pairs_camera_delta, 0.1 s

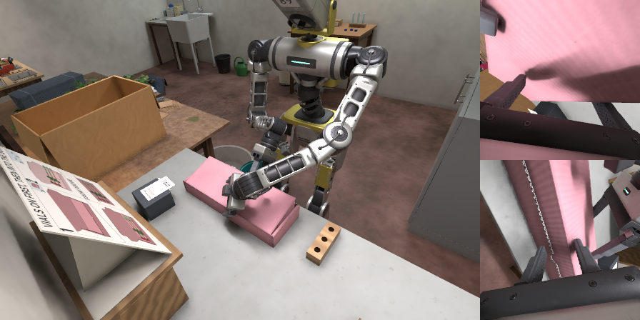R 56 67 953, -39 92 5, -54 -18 -82, 47. L -44 135 909, -35 31 88, -8 93 -36, 110. Base. Camera 1535, -11 -78 -62

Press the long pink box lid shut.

R: position x=+5 y=+16 z=+15 rotation rx=+0.4 ry=+0.0 rz=-0.3 grip=-1 | L: position x=+0 y=+0 z=+0 rotation rx=+0.1 ry=+0.0 rz=-0.1 grip=+1 | base forward=+0 left=+0 turn_left=+0.0
